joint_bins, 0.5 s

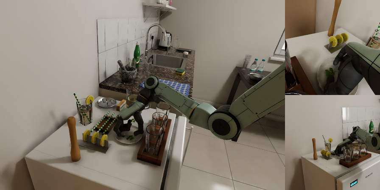R joints 28 20 79 40 -93 -47, 589 -99 13, -20 30 -93, 86 51 -2, 22, tips 22 28 129, 22 85 131, 8 53 89, -13 48 80. Torso joints 714. Camera 407 459 527, 22 -87 -45, -95 -29 9

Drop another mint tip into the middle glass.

128 124 128 127 134 128 49 128 128 128 128 128 128 128 128 128 128 128 128 128
